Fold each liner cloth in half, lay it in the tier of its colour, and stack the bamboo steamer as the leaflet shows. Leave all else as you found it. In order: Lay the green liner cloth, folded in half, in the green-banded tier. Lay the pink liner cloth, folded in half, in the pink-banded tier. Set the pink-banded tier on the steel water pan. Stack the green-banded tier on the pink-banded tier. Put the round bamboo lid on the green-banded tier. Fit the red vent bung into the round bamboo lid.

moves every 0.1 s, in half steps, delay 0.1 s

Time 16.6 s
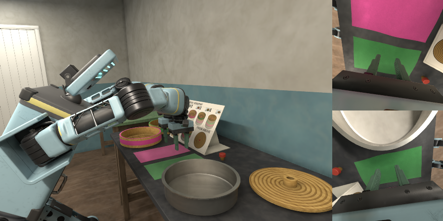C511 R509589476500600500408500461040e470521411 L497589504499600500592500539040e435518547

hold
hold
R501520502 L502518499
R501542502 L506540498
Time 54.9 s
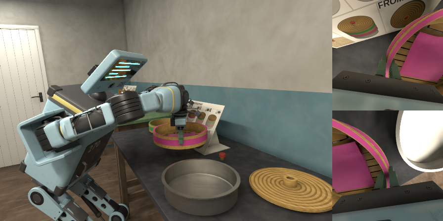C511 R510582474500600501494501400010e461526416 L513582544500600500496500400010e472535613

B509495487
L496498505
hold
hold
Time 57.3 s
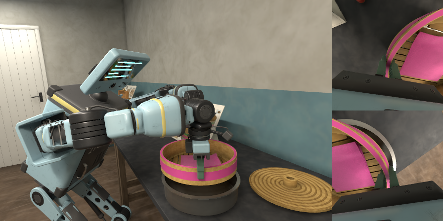C511 R519584398500600501491501400010e445533377 L525583469499600500492500400010e498531543

R503522473 L502522472
R503526491500502500500 L500526490
R501524502 L500526500
R500520503 L498522501
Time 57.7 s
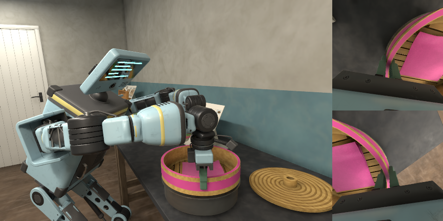C511 R519589393500600500491500400010e444535375 L525589464500600500492500400010e498534536

R498512501 L498512501
hold
hold
R500502500500502500520 L500502500502502499520
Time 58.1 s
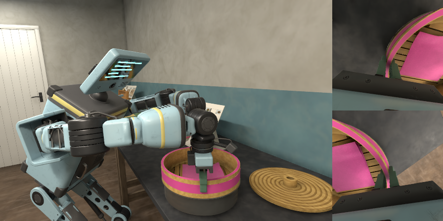C511 R519591393500600500491500400010e444537375 L525591464500600500492500400010e498536536

hold
L500500500500502500500
R500496500500500500507 L501496502500502500504
R500480500 L501480502
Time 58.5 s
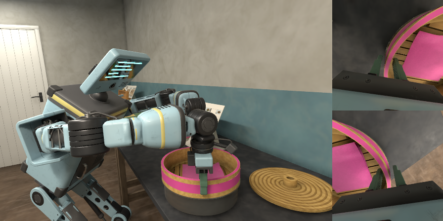C511 R519591393500600500490500400035e444537375 L525591464500600500491500400034e498536536

R500460500500500500507 L500460500500500500508
R500442500e497466509 L500442500
R500434500500500500503e498466511 L500434500500500500503
R500444500e497474509 L500444500
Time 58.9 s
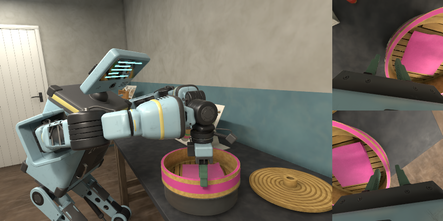C511 R519581393500600500490500400045e444533376 L525581464500600500490500400045e497532535

R500462500 L500462500
R500476500 L500478500
R500486500 L500486500
hold
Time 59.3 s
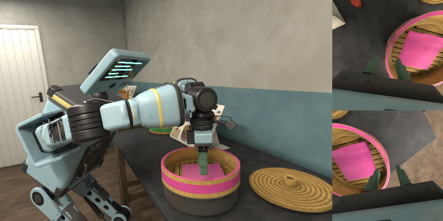C511 R519574393500600500490500400045e444528378 L525574464500600500490500400045e496528534

hold
hold
R483496517500508500500 L501498504500508500500
R462492533500518500500 L498492511500518500500
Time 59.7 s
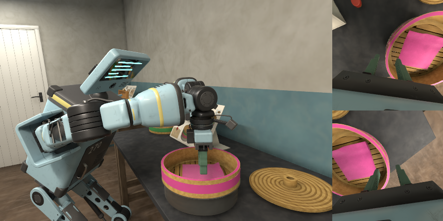C511 R519573394500600500490500401045e444528378 L525573464500600500490500401045e496527534

R441488548500526500500 L494488516500526500500
R427486560500532500500 L494486519500532500500
R422486566500536500500 L495486521500536500500
R423484568500536500500 L495486521500536500500
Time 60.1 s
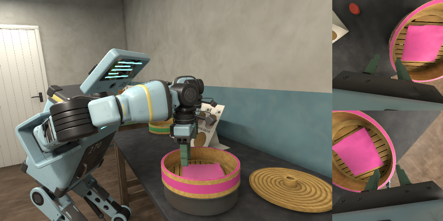C511 R506571405501600500470500405045e437525372 L524571468500600500469500405045e496527538

R422484566501536502500e472472491 L495486521500536500500
R420486568501538502500 L495484521500536500500
R420486568501538502500 L493484522500536500500
R421484569501536502500e488484501 L495484521501536502500
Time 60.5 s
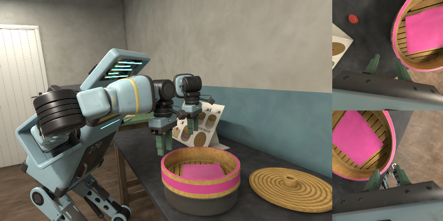C511 R489568420501600500445500417045e431520370 L523567472500600500445500417045e497526543

R421484569501536502500e495488503 L494486519501536502500
R420486568501536502500e502496503 L495486521500536500500
R422484566500536500500e508494509 L495486521500534500500
R427486563500534500500e513492515 L494486519500532500500
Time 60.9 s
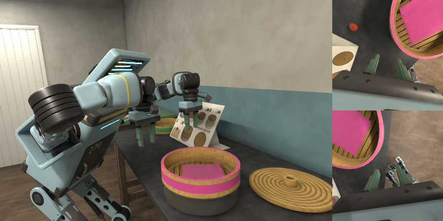C511 R472564434501600500425500434045e429517370 L522564476500600500424500435045e497525547

R442488553501528502500e516494516 L496488515500528500500
R457492537501520502500 L498492511500520500500
R478496520501510502500 L499496506500510500500
hold
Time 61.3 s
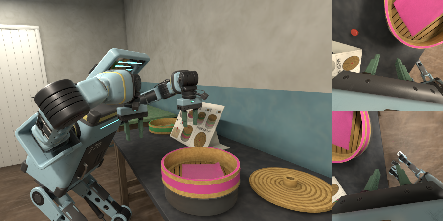C511 R460562444501600500414501449045e432515373 L521562479500600500414500450045e497525550

hold
hold
B500501502
B500504506
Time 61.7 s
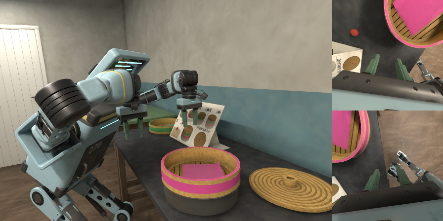C511 R460562445500600500414500450045e432515373 L521562480500600500413500450045e497525551

B500509513
B500514520
B500518527
B499522533
